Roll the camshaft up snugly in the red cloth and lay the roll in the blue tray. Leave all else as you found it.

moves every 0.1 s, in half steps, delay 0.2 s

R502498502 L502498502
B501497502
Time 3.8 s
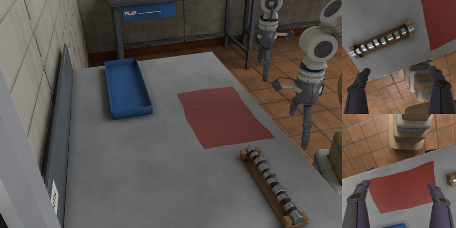C534 R576625503500600500489500401126t500426646i500574647e618547540 L581628420500600500511500599126t500575646i500426647e608547374

B505491509
L502496504 B509482518
B514472527
B518464535
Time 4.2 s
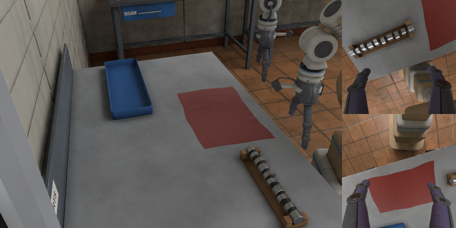C534 R573625504500600501492501400126t500426646i500574647e614547543 L581628422500600500508500600126t500575646i500426647e609547377

B522457542
B526451548
B529446553
R502498502 B531443557
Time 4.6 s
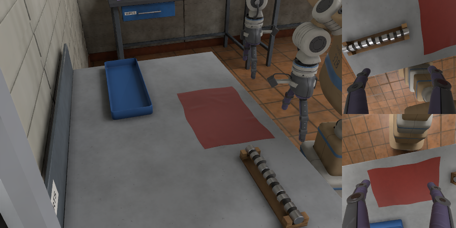C534 R562625511500600500504500400126t500426646i500574647e598547554 L579628430500600500496500600126t500575646i500426647e613547388

B532441558
B531442557
B531441558
B529445554
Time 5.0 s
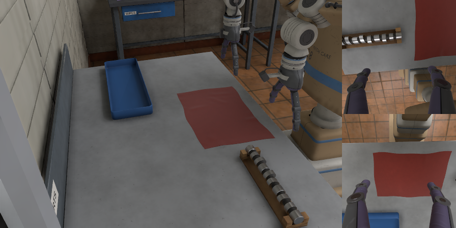C534 R544625517500600501522500402126t500426646i500574647e572547566 L575628441500600500478500598126t500575646i500426647e616547406

B528449550
B525454545
B521459540
B516467532
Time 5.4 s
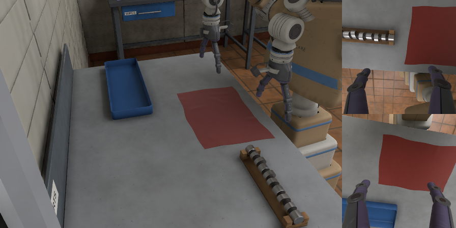C534 R527625520500600500536500407126t500426646i500574647e548547573 L570628450500600500463500593126t500575646i500426647e616547421

B512476524
B508485515
hold
hold
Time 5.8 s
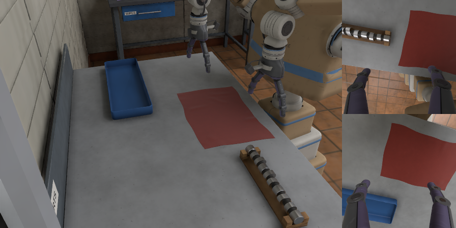C534 R519625521500600500544500410126t500426646i500574647e535547575 L567628454500600500456500590126t500575646i500426647e616547429

hold
hold
hold
R495512509498504502500t500505500i500494500 L500500496500494500500t500495500i500506500
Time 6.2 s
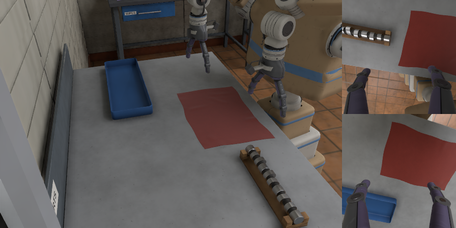C534 R519625521500600500544500410126t500426646i500574647e535547575 L567628454500600500456500590126t500575646i500426647e615547429

R487528513497508506500t500512500i500488500 L501504486502488500500t500488500i500512500
R476550520495514511500t500511500i500489500 L500508474502480498500t500488500i500511500
R468570527495518513500t500509499i500490499 L498514462504470498500t500490500i500511500
R465578531495520515500t500507500i500489500 L498516456504466498500t500493500i500511500
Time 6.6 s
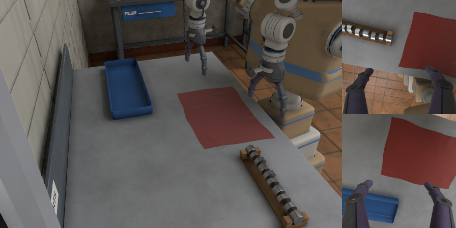C534 R516631523496600499538500408110t500436646i500563647e531550578 L567630450501600501449499586110t500564646i500437647e616549427

R467576529494520517500t500506500i500489500 L500516454504464498500t500495500i500511500
R476556522495516513500t500506500i500488500 L500516454504464498500t500495500i500511500
R485534515497510508500t500507500i500489500e488516505 L498516454504464500500t500494500i500510500
R495516509t500507500i500489500 L497516452502464500500t500493500i500504500
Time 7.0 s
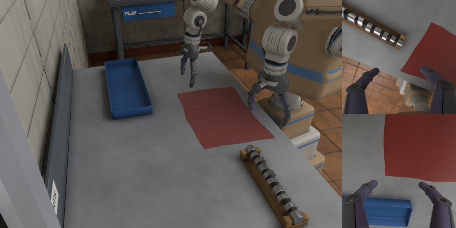C534 R509647528485599496525500403088t500445646i500550647e522558582 L566634440502600506427498569089t500555646i500450647e617554422

Rt500508500i500488500 L500516454502464498500t500492500i500504500
Rt500508500i500488500 L498516454504464498500t500498500i500501500
Rt500508500i500495500 L498516454504464498500t500496500i500515499
Rt500508500i500495500 L498516454504464498500t500499500i500501500
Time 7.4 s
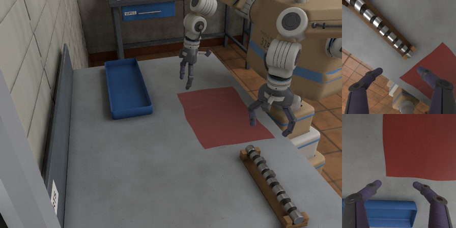C534 R508649529483598496523500403064t500455646i500536647e522559582 L565638429501600509411497546075t500547646i500456647e618558418

R500498504t500511500 L498516454504466498500t500497500
Rt500507499i500487497 L498516454502464500500i500501500
Rt500504500i500499500 L500516454502464498500t500498500i500498500
Rt500508499i500490498 L498516454504464498500
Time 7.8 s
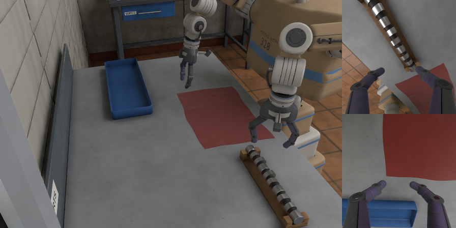C534 R508650529483598496523500403046t500466646i500529646e522559583 L564642419500599513402497520069t500545646i500459647e618563416

Rt500502500i500505501 L498516456504464498500
L498516456502466500500
L498512460502470500500
L499508472502476498500
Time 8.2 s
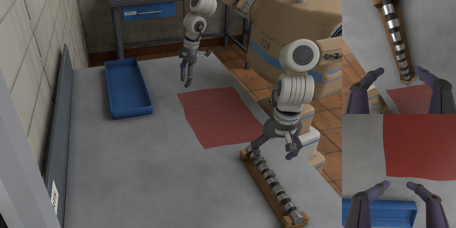C534 R508650529483598496523500403041t500470646i500528646e522559583 L564647408498599516400499493069t500544646i500458647e617567414

L500504482500484498500
L501502494500492500500
hold
hold
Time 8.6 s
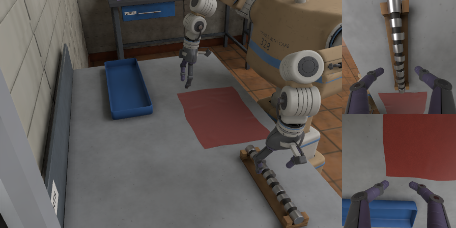C534 R508650529483598496523500403045t500469646i500531647e522559583 L563649403497598517402500480070t500544646i500458647e615569414

hold
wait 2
R502496504 L503494506
L503492506
hold
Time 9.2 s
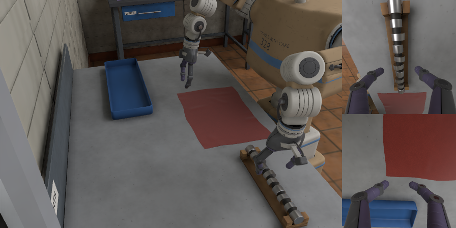C534 R508650529483598496523500403045t500469646i500531647e522559583 L563649403497598517402500480070t500544646i500458647e615569413

hold
L501508506t500498500i500502500
L501518506498498500500t500496500i500505500
L501530506t500495500
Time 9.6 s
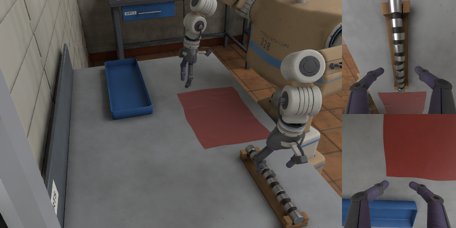C534 R508649529483598496523500403045t500469646i500531647e522559583 L563648403496598517402500480069t500544646i500458647e615570413

L499540506500496500500t500495500i500505500
L499542506t500495500i500505500
L500534504t500495500i500505500e494516497
L502522504t500495500i500505500e496510498
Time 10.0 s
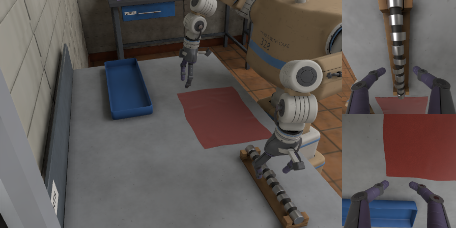C534 R508649529483598496523500403045t500469646i500531647e522559583 L563656404497599517403500478058t500538647i500463647e615574412

L502512504t500494500i500505500e494506501
L500504502t500494500i500506500
L500498502t500494500i500506500
Lt500494500i500506500
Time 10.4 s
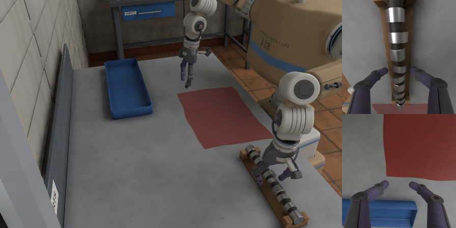C534 R508649529483598496523500403045t500469646i500531647e522559583 L563661404496598517403500478046t500531647i500469647e615575411

Lt500494500i500506500
Lt500494500i500506500
Lt500494500i500506500
Lt500494500i500506500
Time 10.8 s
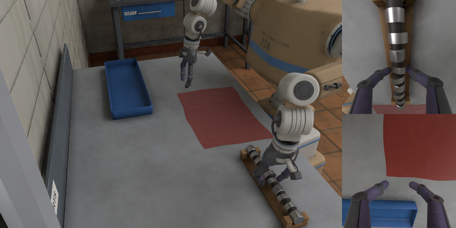C534 R508649529483598496523500403045t500469646i500531647e522559583 L563661404496598517403500478031t500524647i500476647e615575411

Lt500494500i500506500
Lt500494499i500501499
Lt500494498i500509497
Lt500484492i500524489
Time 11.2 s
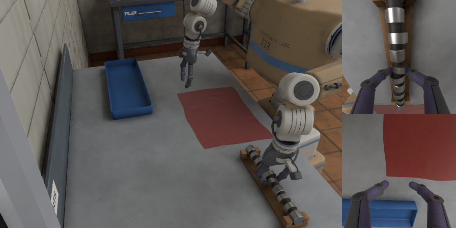C534 R508649529483598496523500403045t500469646i500531647e522559583 L563661404496598517403500478019t500517647i500481647e615575411

Lt500475486i500537479
Lt500469481i500543471
L502494504t500471483
Li500543472
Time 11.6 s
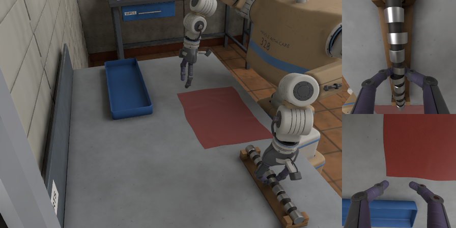C534 R508649529483599496523500403045t500469646i500531647e522559583 L563662404496599517402500478012t500513645i500484646e615576411

hold
Li500542472
hold
L502490504
L502484504
L502476504
L501458508
L498442516
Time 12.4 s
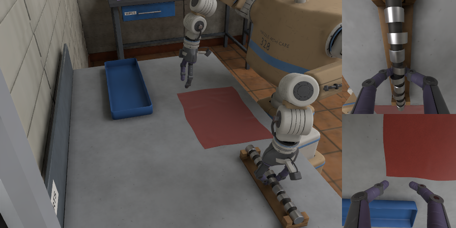C534 R508649529483599496523500403045t500469646i500531647e522558583 L563661404496599517402500478012t500513645i500485646e615575411

L491438537498498502500
L485448558498500504500
L479470578499500506500
L473486593499500508500
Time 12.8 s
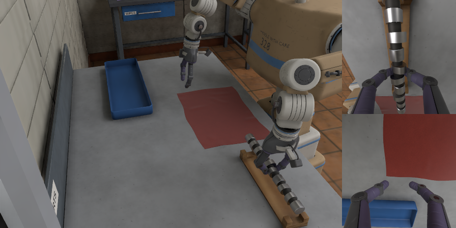C534 R508649529483598496523500403045t500469646i500531647e522558583 L561651409495599516403498477012t500513645i500485646e617570412

L472494601499500510500
L470494603499500510500
L474494601499500508500
L472494603499500510500e460496522
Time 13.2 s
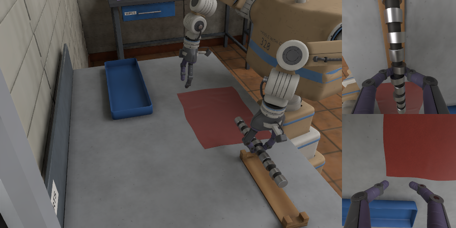C534 R508649529483599496523500403045t500469646i500531647e522559583 L555650429489598514403492478012t500513645i500485646e616570413

L472496601499500510500e454496526
R502496504 L470494603499500510500e447494533
L472494603499500510500e444494540
L473494599499500510500e444494546
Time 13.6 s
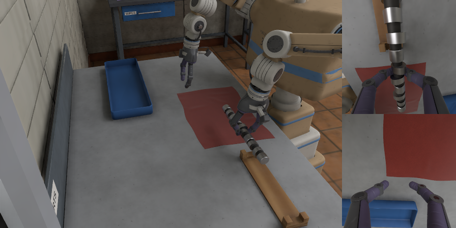C534 R508649529483599496523500403045t500469646i500531647e522558583 L548651451482597513404485478012t500513645i500484646e606569419

L472494601499500508500e441496552
L471494599499500508500e439498560
L473500595499500508500e444500562
L478508586501500508500e450506561
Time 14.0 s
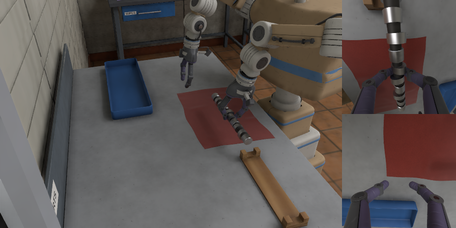C534 R508649530483599496523500403045t500469646i500531647e522558583 L541651473475596511405478478012t500513645i500484646e593568430

L482516580i500543471e453514559
L486522568500500502500e459518554
L490518547e470516543
L497510528e482512526
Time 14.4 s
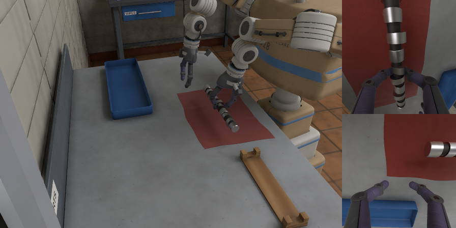C534 R508649530483599496523500403045t500469646i500531647e522558583 L536656492472595511406474478012t500513645i500484646e582571444

L501500512e493506511
L502494504e498502502
hold
hold
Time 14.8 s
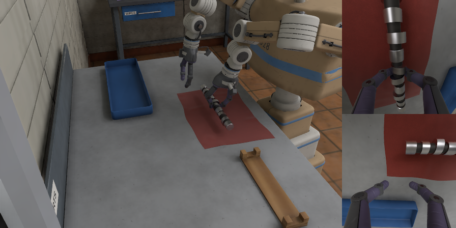C534 R508649530483599496523500403045t500469646i500531647e522558583 L535659497471595510406474478012t500513645i500484646e580572447

hold
hold
L504490498
L506490495
